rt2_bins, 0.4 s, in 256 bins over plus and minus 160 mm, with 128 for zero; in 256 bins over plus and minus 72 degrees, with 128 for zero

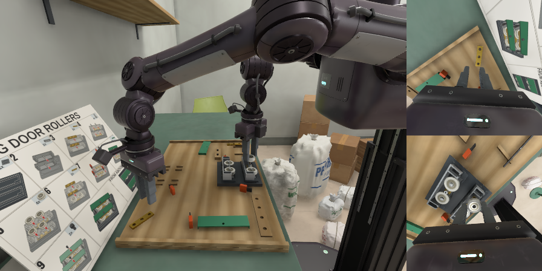R 353 -23 896, 0 0 -100, -70 -71 0, 34. L 635 210 903, 0 0 -100, 81 -59 0, 24. Base. Camera 459 624 1221, 7 -93 -36, -100 -7 -4

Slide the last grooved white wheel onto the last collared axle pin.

0 129 128 119 128 128 128 200 128 128 128 128 128 128 200 128 128 128
